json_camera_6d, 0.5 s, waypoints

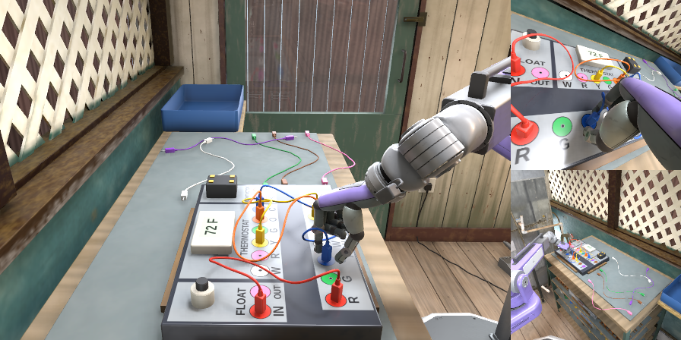R 121 132 682, -11 95 30, -78 -28 56, 8, tips 15 28 122, 15 67 123, 6 35 85, -9 31 77, -18 32 69. Base. Camera 467, 0 -92 -40
{"arm": {"position": [0.121, 0.132, 0.682], "rotation": [-0.616, 0.173, -0.768, -0.779, -0.275, 0.563], "gripper": 0.008, "thumb": [0.015, 0.028, 0.122], "index": [0.015, 0.067, 0.123], "middle": [0.006, 0.035, 0.085], "ring": [-0.009, 0.031, 0.077], "little": [-0.018, 0.032, 0.069]}, "base": [0.000, 0.000, 0.000]}

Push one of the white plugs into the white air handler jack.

{"arm": {"position": [0.120, 0.075, 0.668], "rotation": [-0.603, 0.164, -0.781, -0.790, -0.261, 0.555], "gripper": 0.007, "thumb": [0.015, 0.029, 0.122], "index": [0.015, 0.066, 0.123], "middle": [0.006, 0.036, 0.086], "ring": [-0.009, 0.031, 0.078], "little": [-0.018, 0.033, 0.071]}, "base": [0.000, 0.000, 0.000]}
